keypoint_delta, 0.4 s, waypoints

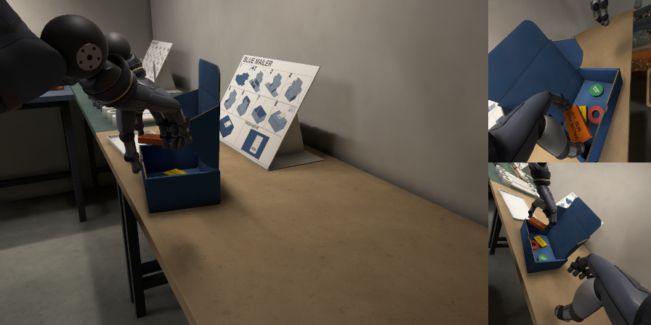R -149 202 596, 8 98 15, 45 -17 87, 67, tips 15 6 125, 21 88 125, 4 88 125, -13 88 121, -28 90 109. L -210 254 884, -1 100 0, -95 -1 30, 65, tips 15 -7 124, 24 -87 125, 7 -87 126, -10 -42 56, -22 -42 51. Base. Camera 1170, 0 34 94, 100 -1 0

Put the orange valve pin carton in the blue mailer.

R500500500498501497502500505t500500500i500500500m500500500r500500500 L541503493515501491491500512t500488499i499506500m500506500r500500500l501501500 B500500500
